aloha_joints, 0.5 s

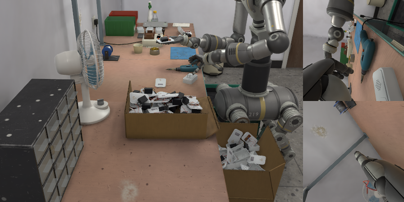R joints 10 -7 -15 98 -20 13 -171, 602 -31 983, 52 20 83, 82 18 -55, 25, tips 47 87 62, 22 121 81, 3 129 85, -15 122 82, -33 103 72. L joints 21 68 -48 116 113 -12 -113, 475 186 828, 66 -20 -73, 5 97 -22, 81, tips 13 10 103, 18 -88 105, 3 -91 104, -11 -92 101, -23 -88 86. Torso joints 235. Camera 791 1845 1533, -4 -88 -48, -100 5 -1
[0.373, 1.188, -0.834, 2.020, 1.968, -0.217, -1.968, 1.00, 0.013, 0.010, 0.103, 0.018, -0.088, 0.105, 0.003, -0.091, 0.104, -0.011, -0.092, 0.101, -0.023, -0.088, 0.086, 0.179, -0.116, -0.258, 1.708, -0.342, 0.219, -2.987, 0.31, 0.047, 0.087, 0.062, 0.022, 0.121, 0.081, 0.003, 0.129, 0.085, -0.015, 0.122, 0.082, -0.033, 0.103, 0.072, 0.235]

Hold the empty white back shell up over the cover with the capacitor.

[0.549, 1.232, -1.044, 2.067, 1.263, -0.123, -1.050, 1.00, 0.013, 0.012, 0.103, 0.018, -0.091, 0.103, 0.003, -0.092, 0.104, -0.011, -0.091, 0.101, -0.023, -0.089, 0.084, 0.177, -0.118, -0.256, 1.698, -0.341, 0.226, -2.988, 0.31, 0.047, 0.088, 0.063, 0.022, 0.122, 0.081, 0.003, 0.128, 0.086, -0.014, 0.122, 0.082, -0.033, 0.103, 0.072, 0.237]
